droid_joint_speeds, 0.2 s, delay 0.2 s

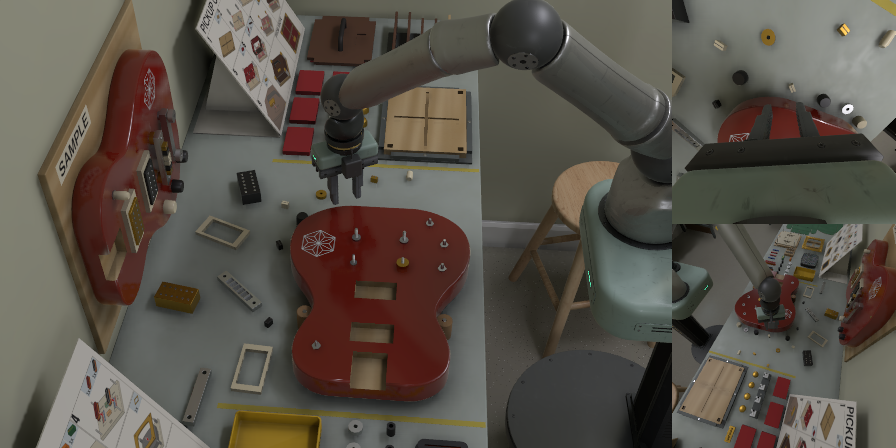R joints -22 43 -35 98 31 50 36, 579 -34 82, 0 0 -100, -89 -45 0, 34. Torso joints 506. Base. Camera 457 1173 1207, 8 -70 -70, -100 -10 -2

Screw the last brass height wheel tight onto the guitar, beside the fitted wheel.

[0.58, 0.16, 0.48, -0.44, -0.40, 0.07, -1.70, 0.69, 0.000, 0.000, 0.000, 0.00]
